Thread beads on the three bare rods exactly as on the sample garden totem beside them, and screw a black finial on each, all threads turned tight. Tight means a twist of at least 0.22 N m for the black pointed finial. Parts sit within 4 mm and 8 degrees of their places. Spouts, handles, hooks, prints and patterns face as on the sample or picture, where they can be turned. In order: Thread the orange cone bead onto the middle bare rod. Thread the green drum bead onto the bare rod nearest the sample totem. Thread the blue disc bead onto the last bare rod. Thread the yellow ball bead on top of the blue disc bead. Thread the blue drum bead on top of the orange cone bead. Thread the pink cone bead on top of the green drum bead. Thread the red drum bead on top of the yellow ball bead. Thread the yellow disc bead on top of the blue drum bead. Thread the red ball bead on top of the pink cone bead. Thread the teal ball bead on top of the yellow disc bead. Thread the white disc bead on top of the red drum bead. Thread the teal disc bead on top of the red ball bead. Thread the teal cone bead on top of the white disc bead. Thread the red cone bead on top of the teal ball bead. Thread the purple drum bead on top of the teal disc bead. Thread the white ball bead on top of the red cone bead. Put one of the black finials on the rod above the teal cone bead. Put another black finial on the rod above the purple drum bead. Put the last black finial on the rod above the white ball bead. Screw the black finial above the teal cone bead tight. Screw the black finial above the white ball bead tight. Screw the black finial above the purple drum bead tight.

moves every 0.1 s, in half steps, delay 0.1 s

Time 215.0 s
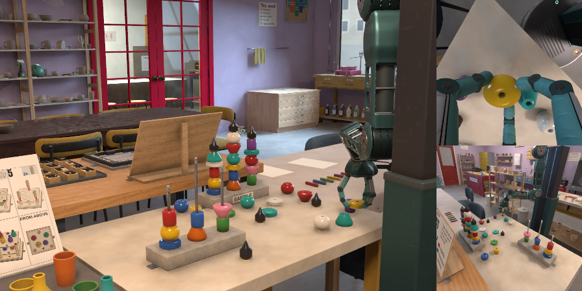C512 R606622641501600500441501420047t500463652i518510647m466520652e598559561

R413442473499472503500m524485491
R410446471499472503500
R407452470498472501500
R405454471498472501500
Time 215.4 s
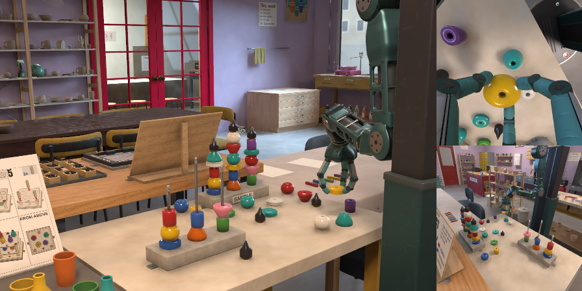C512 R588609635501600501459501409047t500464652i518510648m466520652e603559557

R403456470498474501500
R402458469498474501500
R403460468499474503500m524485491
R404460465499476503500m524485491
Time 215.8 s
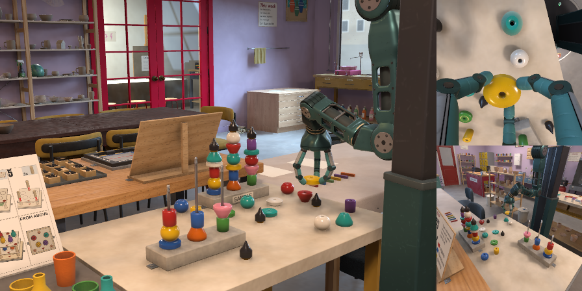C512 R567600628501600500478501402047t500464652i518510648m466520652e605559563

R405458462498476501500m524484491
R404458461498476501500m524484491
R405458460498478501500m523484491
R406458457498478501500m523484491
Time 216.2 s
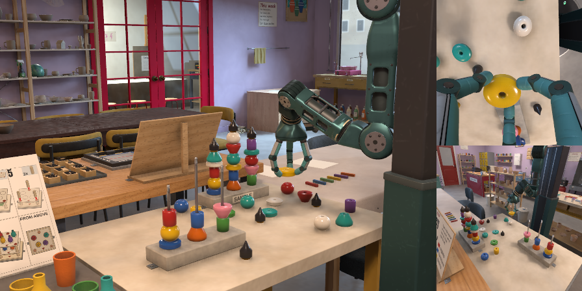C512 R547591619501600501496501400047t500464652i518510648m466520652e598560571

R409458453498478501500m523484491
R409458450498480501500m523484491
R410458448498480501500m523484491
R414460446498480501500m523484491
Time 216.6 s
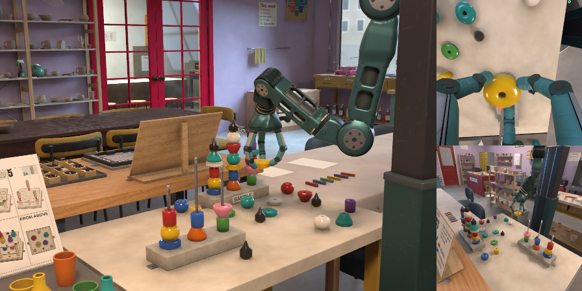C512 R527582609501600500512500401047t500464652i518510648m466520652e583559576

R415460445498482501500m523483491
R416460442498484501500m523483491
R415460440501484502500m523483491
R415460440501484502500m523483491
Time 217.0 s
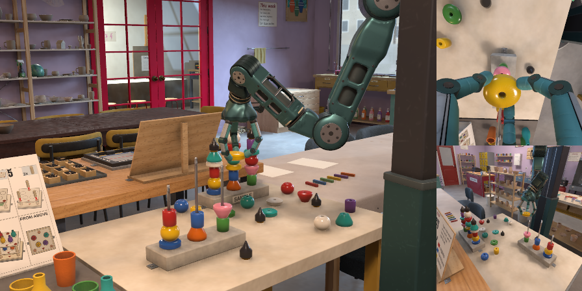C512 R509573597501600500525500403047t500464652i518510648m466520652e566554575

R415464440498486501500m523483491
R418472441498490501500m523483491
R437486451498498501500m523483491
R460498466498504501500m523483491
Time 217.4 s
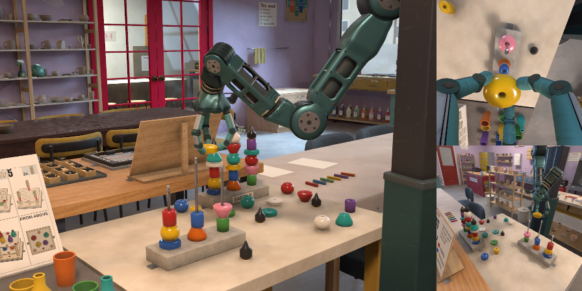C512 R491566584501600500535500406047t500464652i518510648m466520652e551546570

R481502483m522482491
R495500496501502502500m522482491
R501500502m522482491
Rm522482491
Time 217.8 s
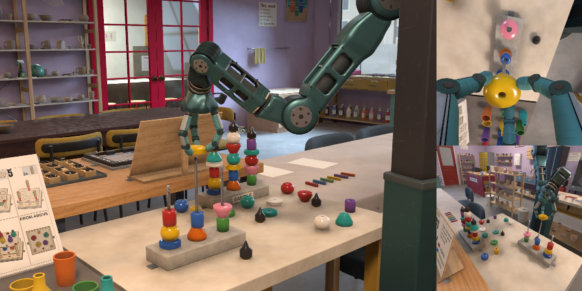C512 R485566579501600500533500406047t500464652i518510648m466520652e547543567

Rm522482491
Rm522482491
R500504500t500517495i498499499m518484493
R500514500t500514496i502501501m515486495
